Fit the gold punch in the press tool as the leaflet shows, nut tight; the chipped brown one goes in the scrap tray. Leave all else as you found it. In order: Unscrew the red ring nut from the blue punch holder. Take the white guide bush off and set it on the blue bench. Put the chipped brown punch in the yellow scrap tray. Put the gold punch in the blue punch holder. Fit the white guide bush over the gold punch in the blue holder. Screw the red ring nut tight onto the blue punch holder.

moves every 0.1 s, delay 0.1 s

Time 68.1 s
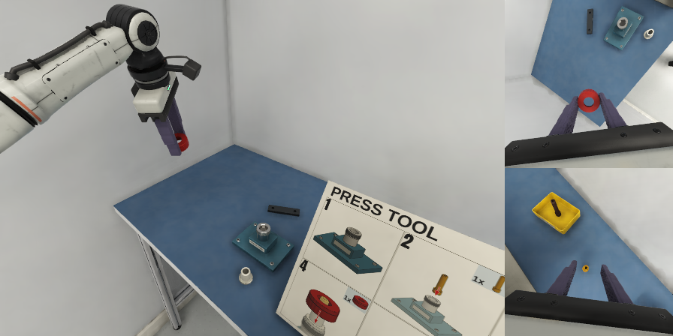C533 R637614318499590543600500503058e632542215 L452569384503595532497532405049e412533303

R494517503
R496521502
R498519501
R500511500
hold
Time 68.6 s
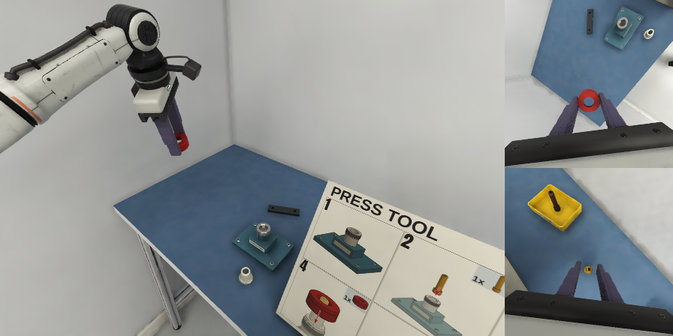C533 R635623319499590543600500503038e632542218 L452569384503595532497532405049e412533303

hold
R500500500500500500462
hold
hold
hold
hold
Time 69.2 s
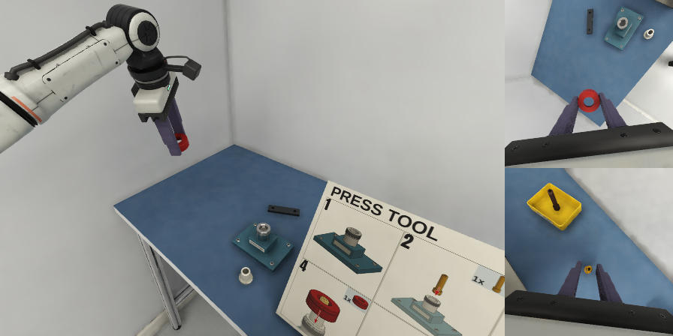C533 R635623319499590543600500503014e632542218 L452569384504595532497532405049e412533303

hold
R500499500
R500494500
R500487500
R500485500
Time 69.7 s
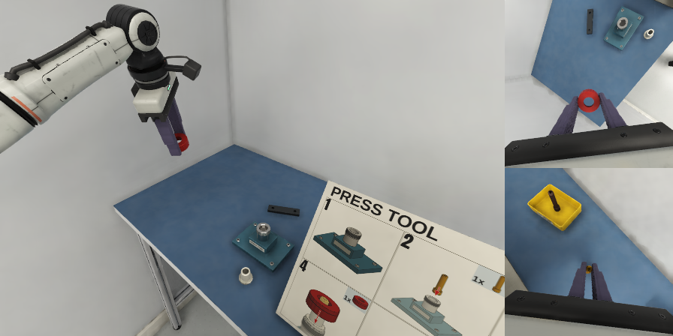C533 R635621319499590543600500503013e632542217 L452569384503595532497532405049e412533303

R499486500
R499492500
hold
hold
R496489502
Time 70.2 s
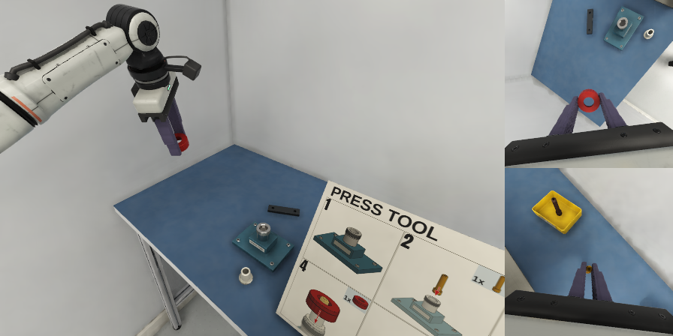C533 R635617319499590543600500503013e632542216 L452569384503595532497532405049e412533303

R490478505500501500500
R477476511500503500500
R463479517500504500500e499491518 Le501500500
R457481521500505500500
R457480521500505500500
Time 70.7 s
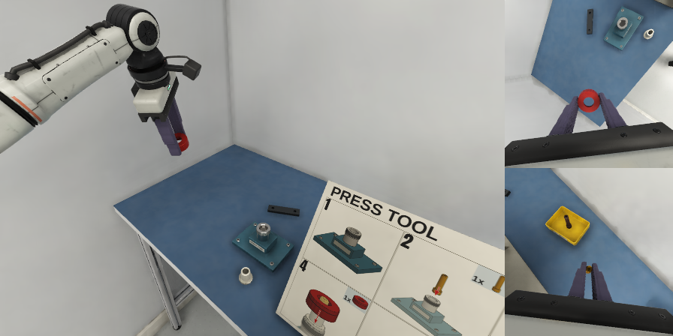C533 R620605326501590543600500497013e632538223 L452569384503595532497532405049e412533303

R456481520500504500500
R456480521500504501500
R456481521500505501500
R456481521500505500500e486483536
R456480521501504500500e482481537
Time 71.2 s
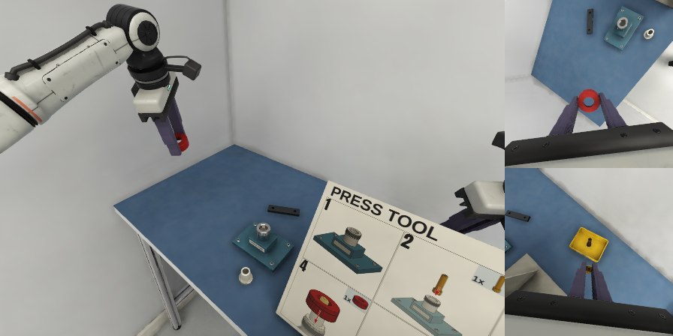C533 R596595338505591542599500488013e626531243 L452569384503595532497532405049e412533303

R456480521501504500500
R456480520500505500500
R456480521500505500500
R456481521501505501500
R456481520501504501500
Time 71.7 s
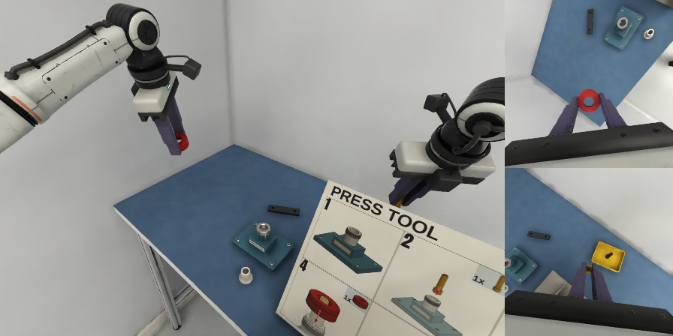C533 R572584350509590542598500479013e613522263 L452569384503595532497532405049e412533303

R455483519500504500500e463484531
R453486518500505500500
R452491516501505500500
R451495513501505500500
R450502509501506500500
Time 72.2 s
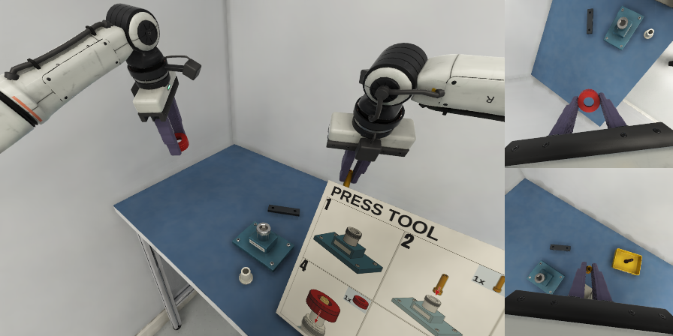C533 R546578360513590541595500470013e591516280 L452569384503595532497532405049e412533303

R450509505501506500500
R452516501500505500500
R454521497500504500500
R455525494501504500500
R457527493501505501500
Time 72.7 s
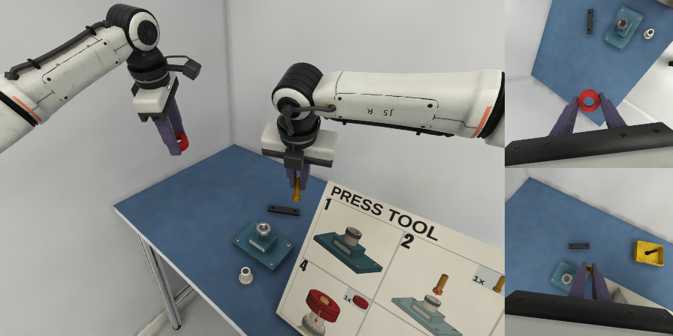C533 R520587361517590539592500460013e568520289 L452569384503595532497532405049e412533303

R461529493500504501500e463512508
R467530494500503500500
R480528497
R493525499
R499515499500500501500
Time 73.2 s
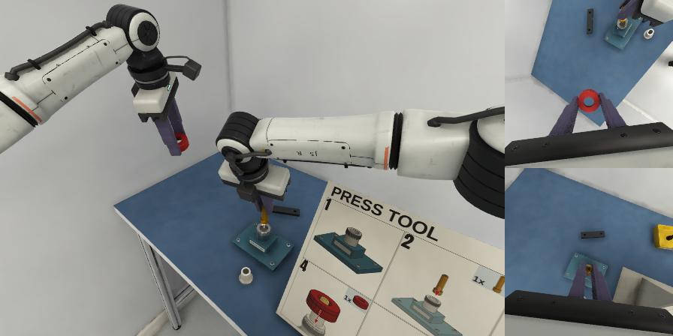C533 R506602359519590539590500456013e555526292 L452569384504595532497532405049e412533303

hold
hold
hold
R501501501
R501502501
R500504500
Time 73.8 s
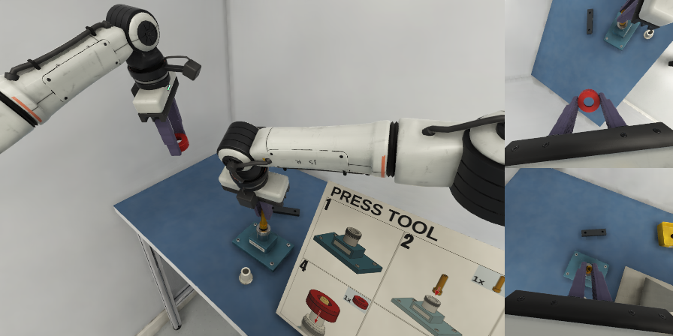C533 R505605359519590539590500456013e554528292 L452569384504595532497532405049e412533303

R500506500
R500507500
R500506500
R500506500
R500505500
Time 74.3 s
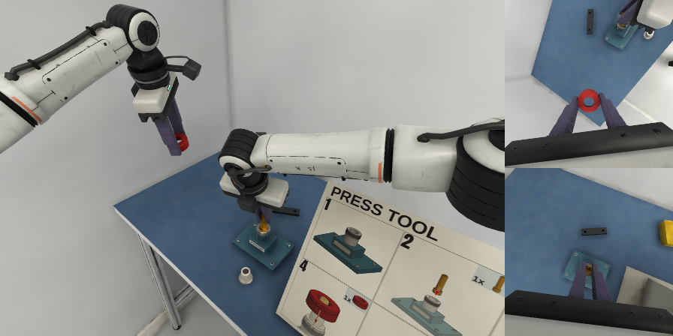C533 R505608359519590539590500455013e554530293 L452569384504595532497532405049e412533303

R500503500
hold
hold
R500502500500501500525
hold
R500502500499500500500
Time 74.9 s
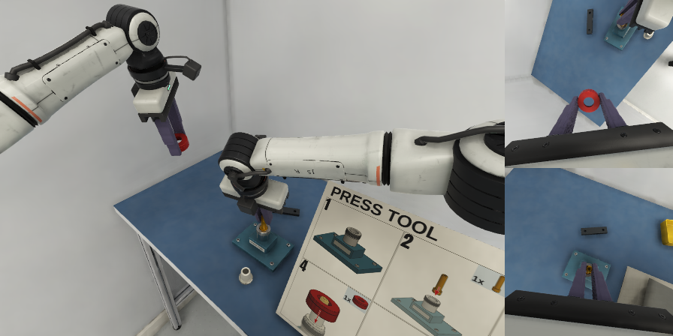C533 R505609359519590539589500455013e554531293 L452569384503595532497532405049e412533303

hold
hold
hold
R499493500
R500482500
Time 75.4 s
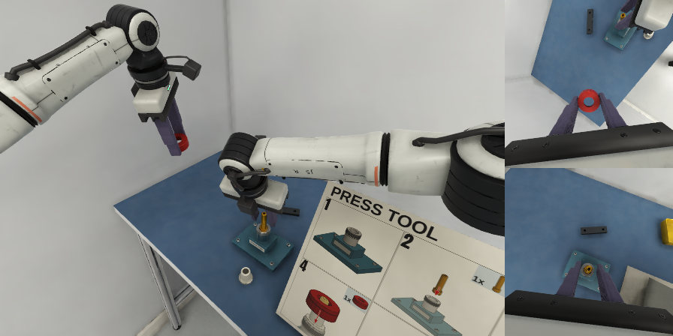C533 R505609359519591538589500455038e554530293 L452569384504595532497532405049e412533303

R499475497500500500526
R497475492
R492488483
R487509473501500500500
R484525467
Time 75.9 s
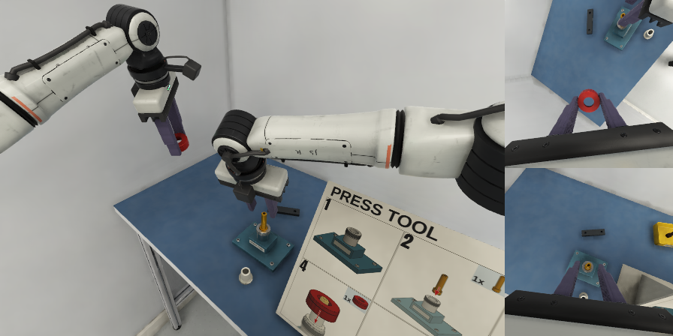C533 R503600353519590538589500455064e555525292 L452569384504595532497532405049e412533303

R484529465500500499500
R485530467500500499500
R487530472
R490529480
R495526490
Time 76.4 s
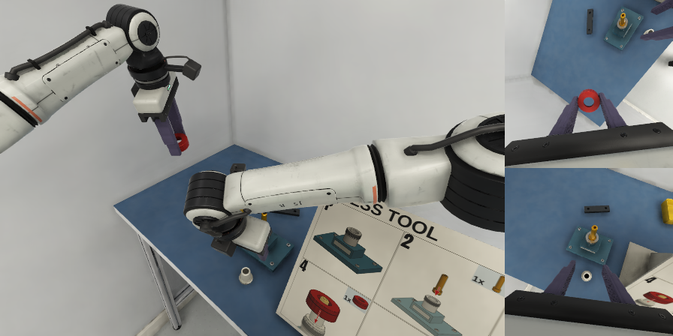C533 R494616336520590540589500455064e549531293 L452569384504595532497532405049e412533303

R499519497
R500509500
hold
hold
R500506500500500500480
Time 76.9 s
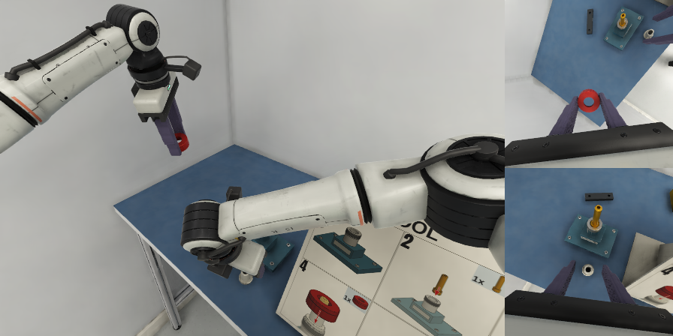C533 R494623335520590539589500455064e548534293 L452569384504595532497532405049e412533303

R501514501
R501516500
R500514500e496506500
R500508500e496502500
hold
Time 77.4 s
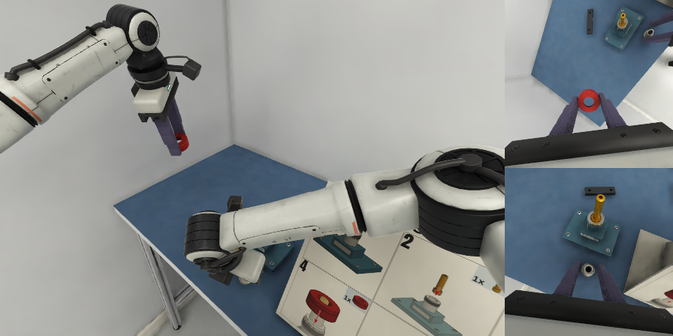C533 R494629335520590539589500455044e547538293 L452569384503595532497532405049e412533303

hold
R500500500500500500460
R500500500500500500460
R500500500500500500477
hold
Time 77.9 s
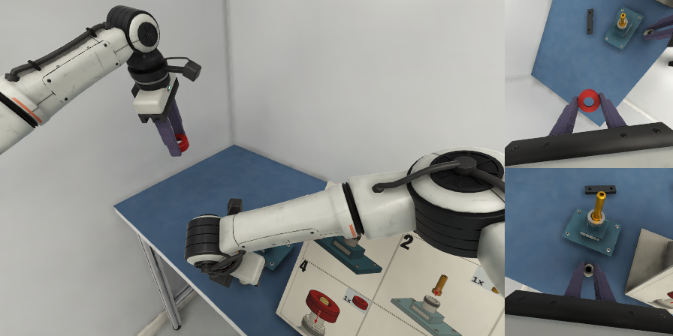C533 R494630335520590539589500455021e547538293 L452569384503595532497532405049e412533303

R500498500
R500491500
R500483500
R500480500
R500482500
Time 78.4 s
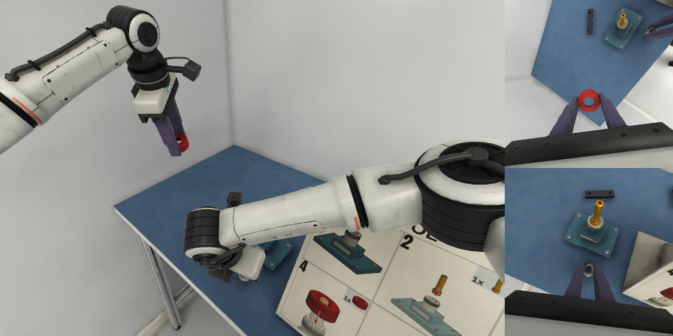C533 R494624335520590539589500455021e548534293 L452569384504595532497532405049e412533303

R500489500
hold
hold
hold
R501488502
R503476507
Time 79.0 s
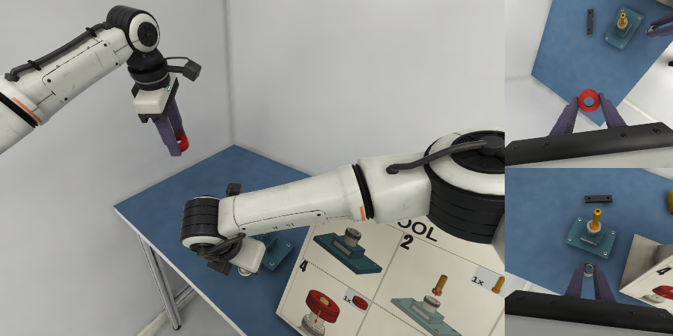C533 R494621335520590539589500455021e549532293 L452569384504595532497532405049e412533303

R508468517
R514466528
R516465533
R515465533
R515467533501500500500
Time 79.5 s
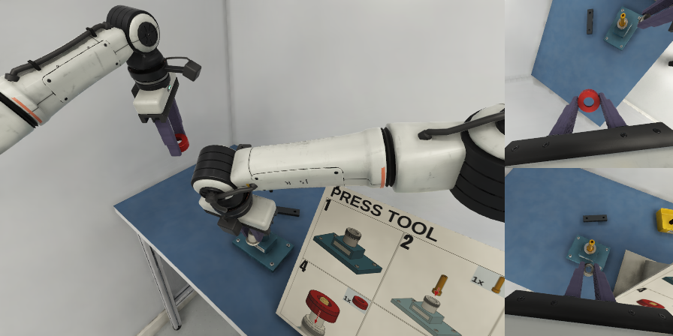C533 R500602348520590539589500455021e554524292 L452569384503595532497532405049e412533303

R515473531
R509494520
R503514508
R501515502
hold
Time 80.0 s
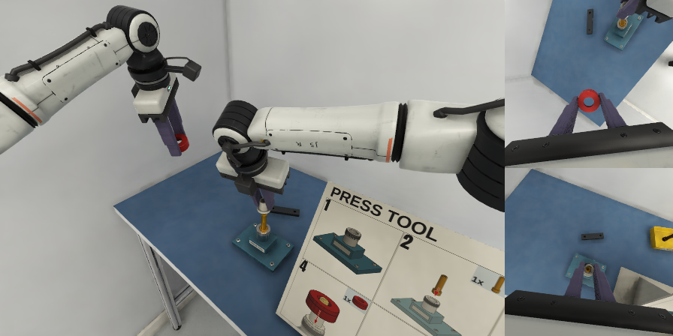C533 R505598358520590539589500455021e554525292 L452569384503595532497532405049e412533303

hold
hold
R500501500
R500503501
R500505501
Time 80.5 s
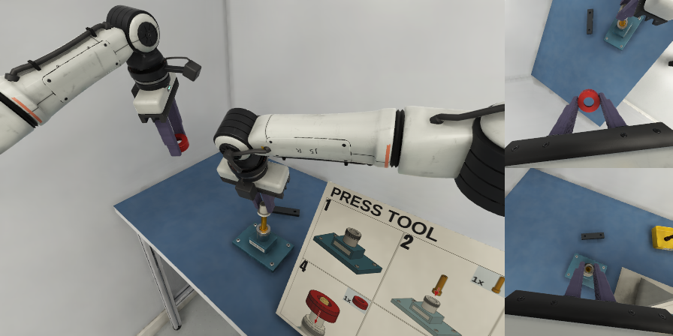C533 R505599359520590540589500455021e554526292 L452569384504595532497532405049e412533303

R500506500
R500510500
R500514500
R500517500
R499518500
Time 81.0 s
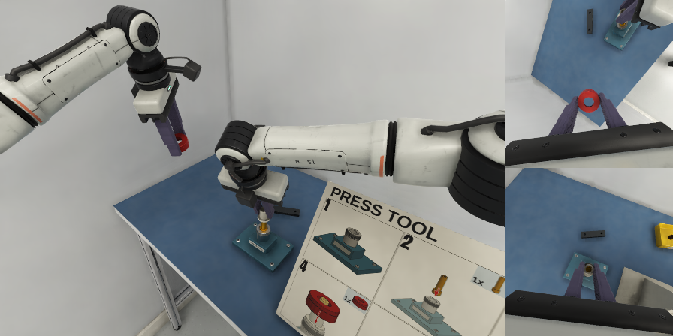C533 R505605359520590540589500455021e554529293 L452569384504595532497532405049e412533303

R500517500
R500515500
R500511500
R500507500
hold
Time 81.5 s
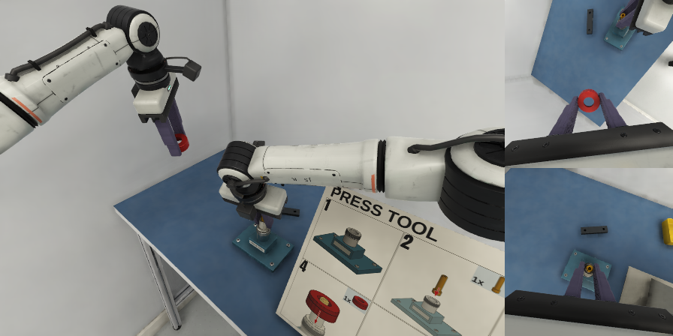C533 R505612359520590540589500455021e553533293 L452569384504595532497532405049e412533303

hold
hold
R500501499499500500523
hold
R500501500500500500500
hold
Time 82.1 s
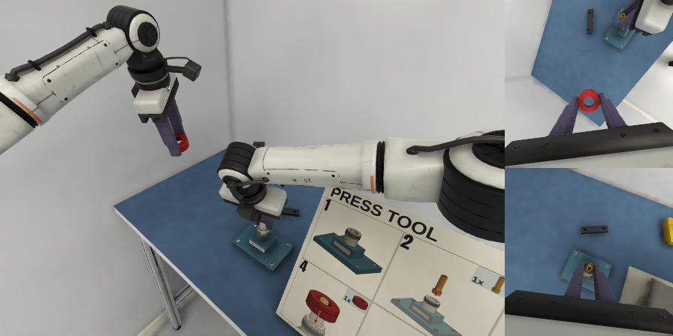C533 R505613359520590539589500455035e553533293 L452569384504595532497532405049e412533303

hold
hold
R500493500
R500481500
R501471501500500500511
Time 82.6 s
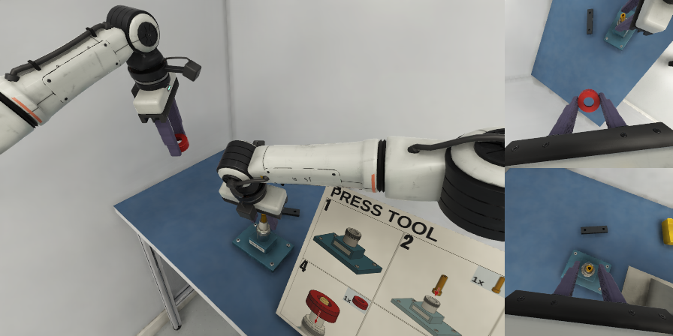C533 R505609359520590539589500455044e554531293 L452569384504595532497532405049e412533303

R503466502
R512467506
R523469514
R533472519
R539476521
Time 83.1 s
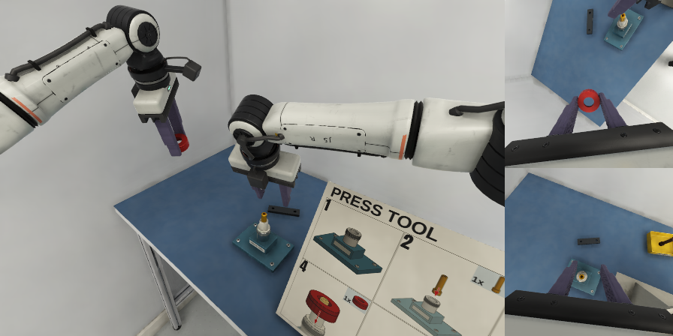C533 R515592364520590539589500455055e560523291 L452569384504595532497532405049e412533303

R543482519 L506502497499499500500
R547489516 L518508491497497500500
R549496512500500500500e530497493 L530514486495494500500
R550504508e532500492 L539518482493492500500
R551509505e534504491 L542519480492492499500
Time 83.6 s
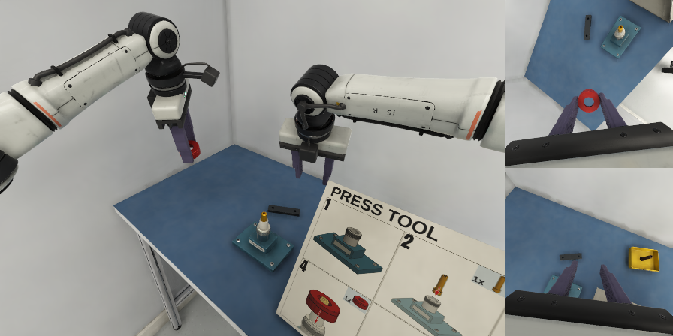C533 R541586371520590539589500455055e576521288 L464574378501597525505525403049e419534305

R551513503499500500500e533506490 L544520479492492499500
R549515502 L544521479492491499500
R547518500 L544520479492491499500
R542518499 L544520479492492499500e535505501
R533516498 L544519479493492499500e536504500
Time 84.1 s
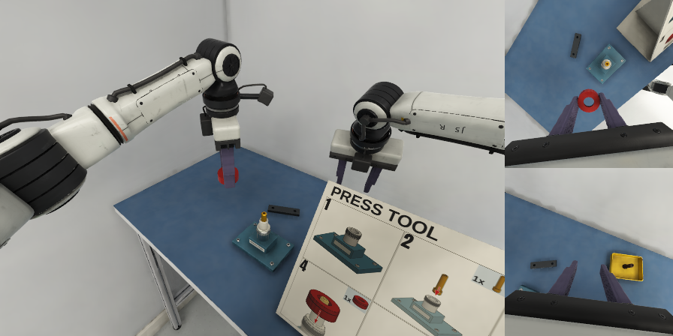C533 R567595371519590538589500455055e592526282 L488586366500600510522510403049e438538307

R520511498 L541520481493492499500e535505497
R508505499 L538522482494493499500
L528524487496495499500
L513525494498497499500
L503520499
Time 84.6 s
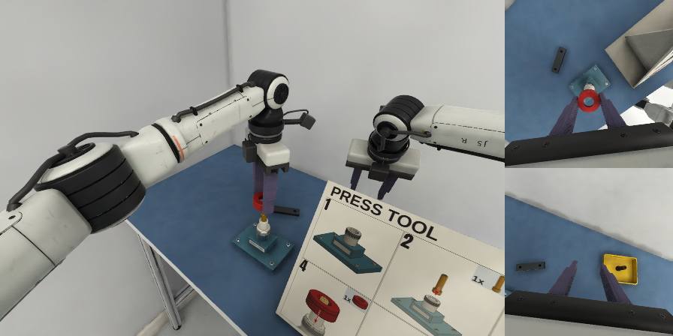C533 R572598371520590538589500455055e596527280 L504598357500600500533500406049e452543305

hold
L500501500
hold
hold
L500504501
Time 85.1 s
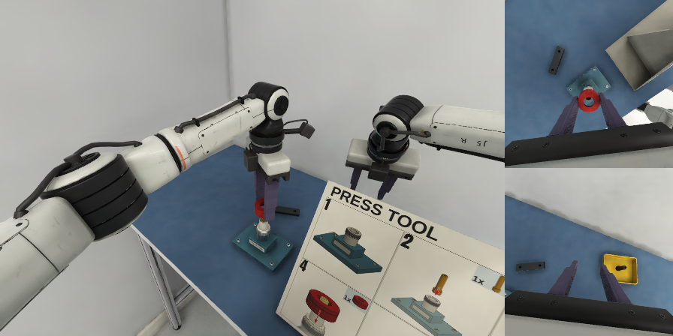C533 R572598371520590538589500455055e596527280 L505601357500600500533500406049e452544305

L500508501
L500514500
L500518500
L499519500
L500517500
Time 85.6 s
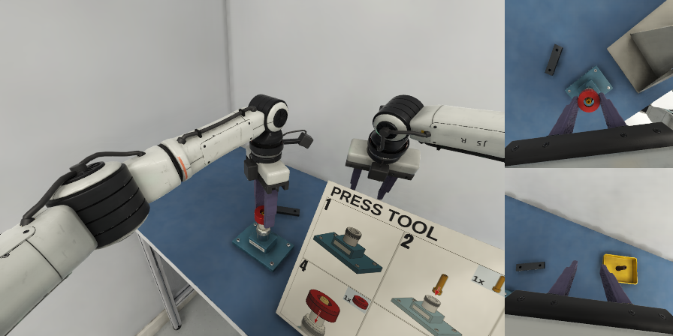C533 R572598371520590538589500455055e596527280 L505609358500600500533500406049e451549305

L500515500
L500513500
L500511500
L500510500
L500506500
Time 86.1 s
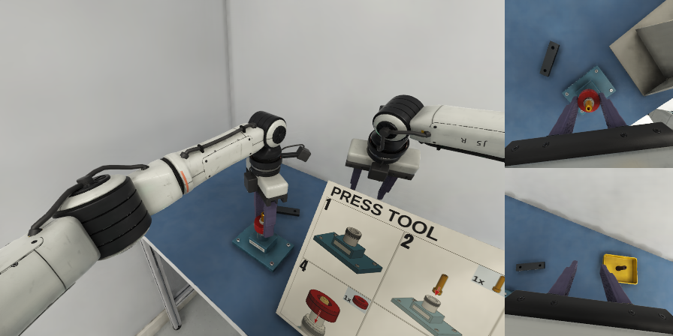C533 R572598371520590538589500455055e596527280 L504616358500600500533500406049e451552304

hold
hold
L501502500500522500500
L501502500500545500500e500496501
L501502500500552500500
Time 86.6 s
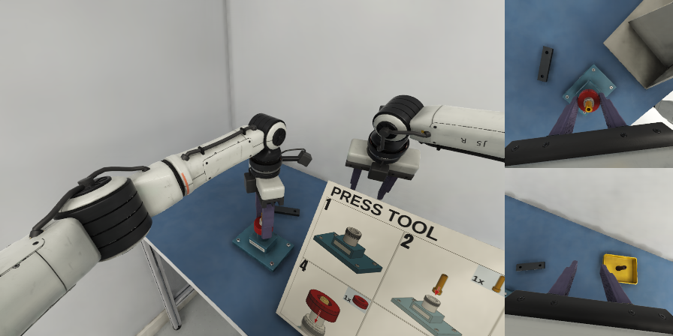C533 R572598371520590538589500455055e596527280 L505616358500600500501500400049e451551304

L501502500500553500500
L501502500500553500500
L501502500500553500500
L501502500500554500500
L501502500500554500500e500497500
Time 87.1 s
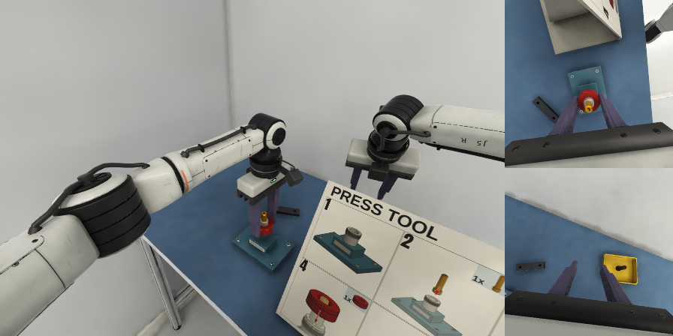C533 R572598371520590538589500455055e596527280 L505616358500600500416500446049e452551304

L501502500500553500500
L501502500500553500500
L501502500500553500500
L500502500500553500500
L500502500500554500500e500497501
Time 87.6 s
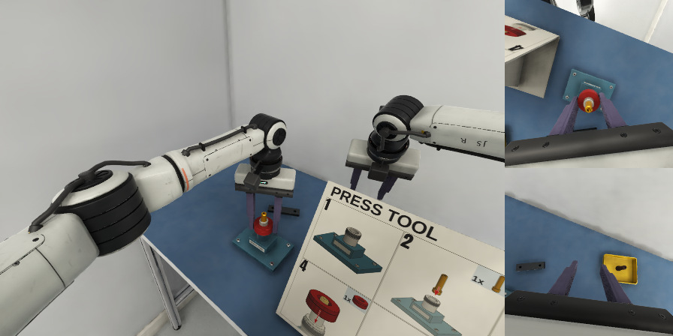C533 R572598371520590538589500455055e596527280 L505616358500600500409500541049e452550304

L500502500500554500500
L500502500500553500500
L500502500500553500500
L500502500500553500500
L500502500500553500500e498497500
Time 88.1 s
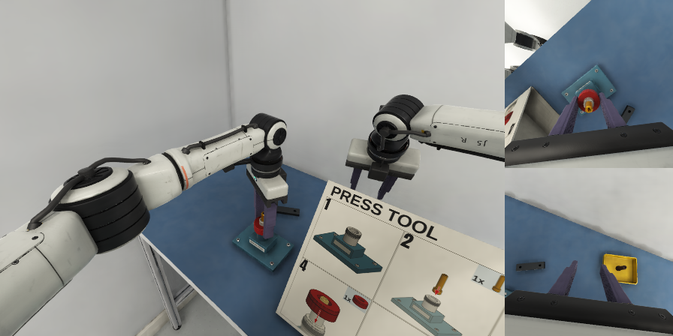C533 R572598371520590538589500455055e596527280 L505616358500600500486500599049e452549305

L500502500500553500500
L500502500500553500500
L500502500500554500500
L500502500500554500500
L500502501500553500500
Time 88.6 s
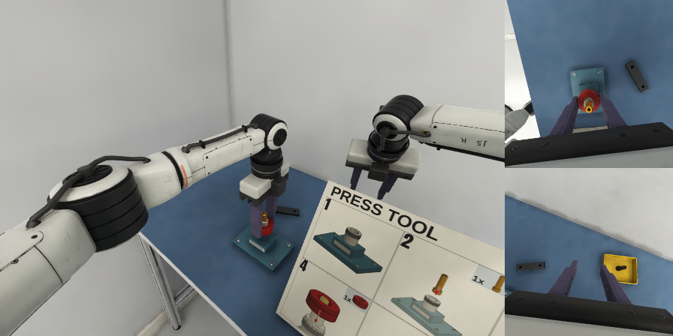C533 R572598371520590538589500455055e596527280 L505616358500600500577500564049e451549305

L500502501500553500500e499498500
L500502501500553500500
L500502501500553500514
L500502501500553500511
L500502501500550500500
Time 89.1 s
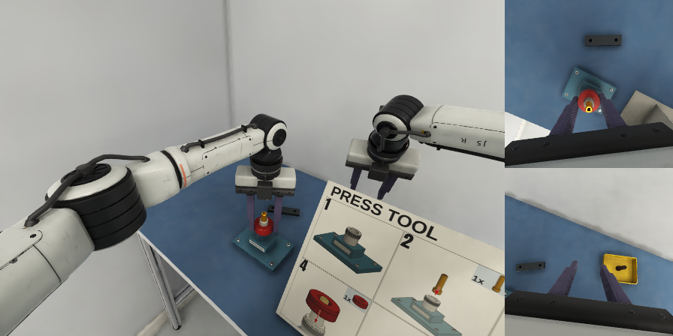C533 R572598371520590538589500455055e596527280 L505616358500600500595500470049e451548305

L501502501500531500500
L501502501500511500500
hold
hold
hold
hold
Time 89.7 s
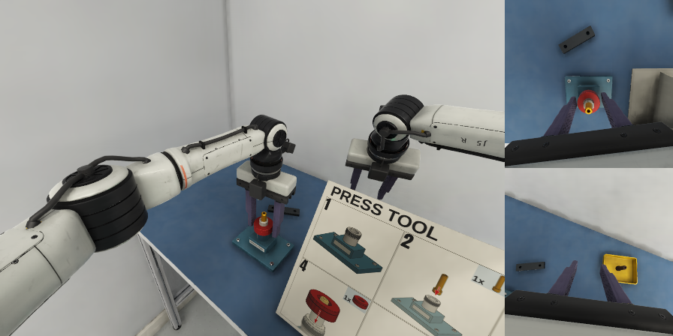C533 R572598371520590538589500455055e596527280 L505616358500600500584500445060e451548305

L499500500500477500500e500498501
L499500500500454500500
L500500500500447500500
L500500499500447500500
L500500500500447500500e499498500
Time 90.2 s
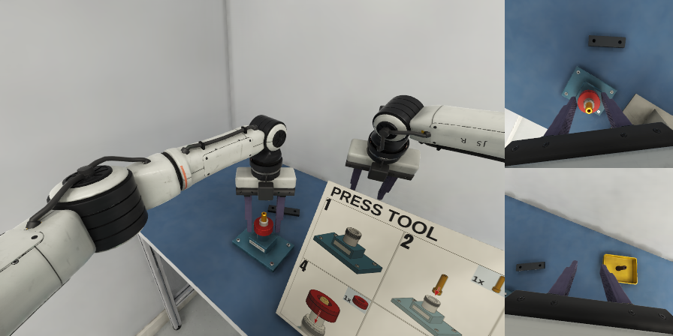C533 R572598371520590538589500455055e596527280 L505617358500600500599500517060e451549305

L500500500500446500500
L500500500500446500500
L500500499500447500500
L500500500500447500500
L500500500500446500500e501499500
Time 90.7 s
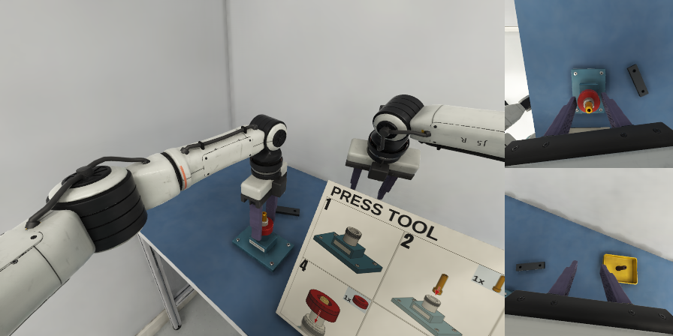C533 R572598371520590538589500455055e596527280 L505616358500600500537500593060e451549305

L500500500500446500500
L500500500500447500500
L500501499499447500500
L500501500500446500500
L500500500500446500500e499499500
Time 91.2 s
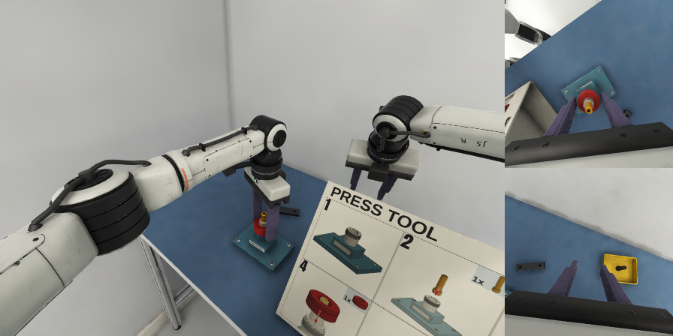C533 R572598371520590538589500455055e596527280 L505617358500600500439500579060e452550304

L499500500500447500500
L500499500500447500500
L500500499500446500500
L500500500500446500500
L500500500500447500500e499501499
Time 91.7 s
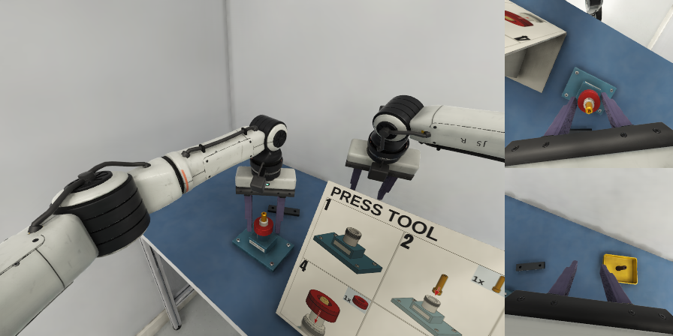C533 R572598371520590538589500455055e596527280 L505617358500600500401500489060e452551304

L500500500500447500500
L500500500500446500500
L500501500500446500500e498500499
L500500500500447500500
L500499500500447500500
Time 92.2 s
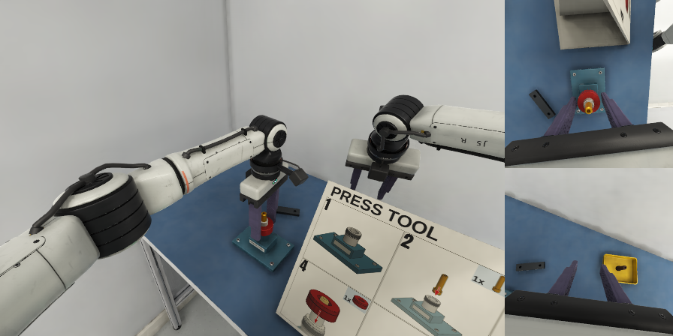C533 R572598371520590538589500455055e596527280 L504616358500600500457500410060e452551304

L500500500500446500460
L500501500500446500460
L500501500500450500460
L501500500501470500500e498498501
L501499500501494500460
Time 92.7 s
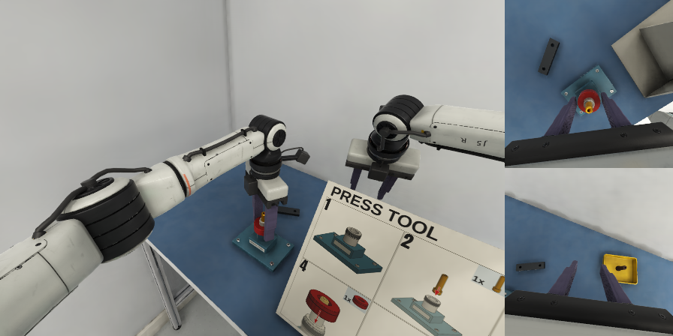C533 R572598371520590538589500455055e596527280 L504617357500600500543500410049e452552304

L500499500500521500490
L500499500500543500490
L500499500500553500490
L500499500500554500500
L500499500500554500500
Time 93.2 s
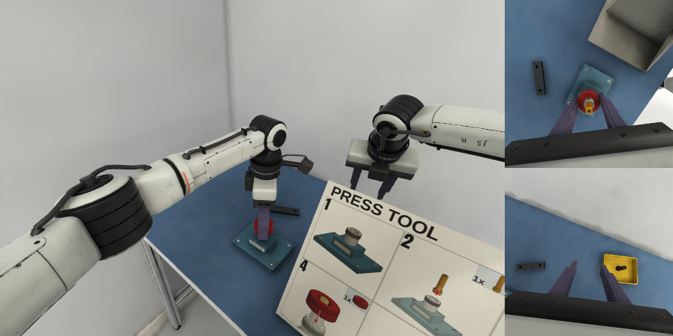C533 R572598371520590538589500455055e596527280 L504617357500600500471500404049e452552304

L500499500500554500500
L500499500500554499500e497497501
L500499499500553500500
L500499499500553500500
L500499499500554500500
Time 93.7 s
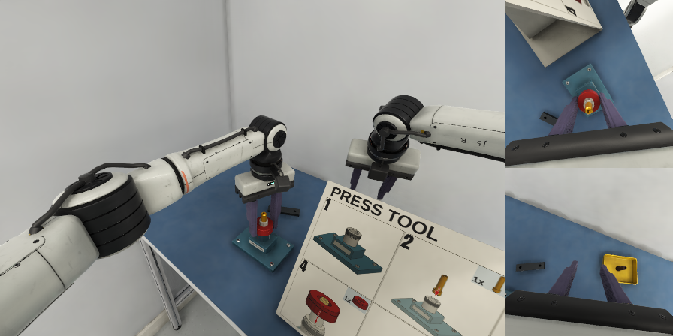C533 R572598371520590538589500455055e596527280 L504617357500600500403500476049e451551304

L500499499500554500500e498496501
L500499499500554500500
L500499499499554500500
L500499499499554500500
L500499499500554500500
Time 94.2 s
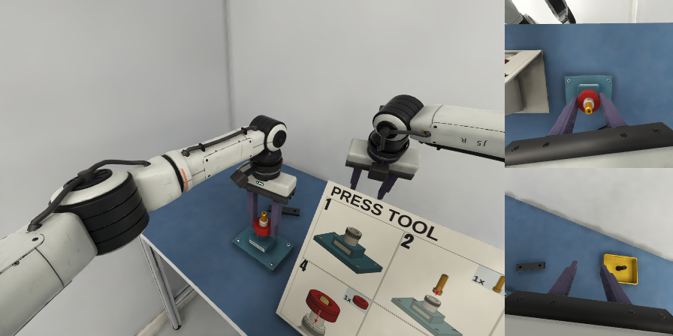C533 R572598371520590538589500455055e596527280 L505617357500600500429500571049e451550304

L500499499500553500500
L500499499500553500500e499496501
L500499500500554500500
L500499500500554500500
L500499500500554500500
